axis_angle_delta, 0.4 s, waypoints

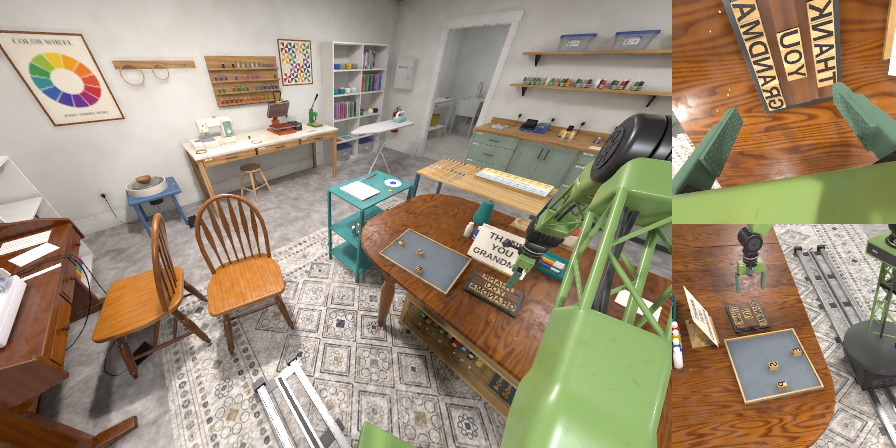R 876 -218 147, 0 0 -100, 93 -37 0, 104. Base. Camera 21 228 879, 75 31 -59, 38 -93 0

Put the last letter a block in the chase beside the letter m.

position: -0.2 -1.8 0.6; rotation: -0.61 0.64 -0.46 0.1
base: 0.0 0.0 0.0
